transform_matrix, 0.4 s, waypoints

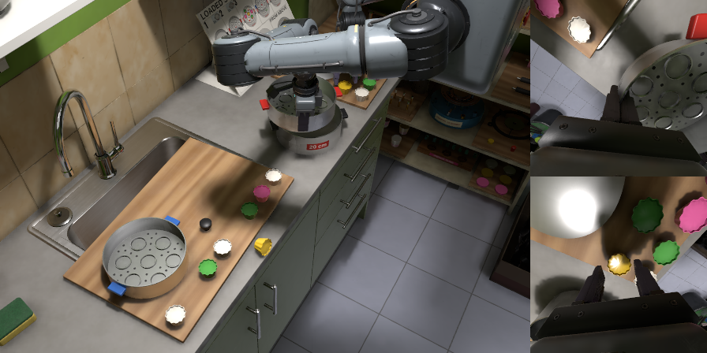R 368 -251 65, 0 0 -100, -77 -63 0, 53. L 339 89 139, 0 1 -100, 54 -84 -1, 6. Base. Camera -164 1062 1138, 36 -56 -74, -85 -53 -1
right matrix: 0.633 -0.774 0.000 0.368 -0.774 -0.633 -0.002 -0.251 0.002 0.001 -1.000 0.065; gripper: 0.053
left matrix: 0.841 0.542 -0.004 0.339 0.542 -0.840 0.009 0.089 0.001 -0.010 -1.000 0.139; gripper: 0.006
base: 0.000 0.000 0.000

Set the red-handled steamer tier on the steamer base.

right matrix: 0.627 -0.779 0.008 0.368 -0.779 -0.627 0.001 -0.251 0.004 -0.007 -1.000 0.066; gripper: 0.054
left matrix: 0.857 0.515 0.005 0.329 0.515 -0.857 -0.005 0.062 0.001 0.007 -1.000 0.126; gripper: 0.000
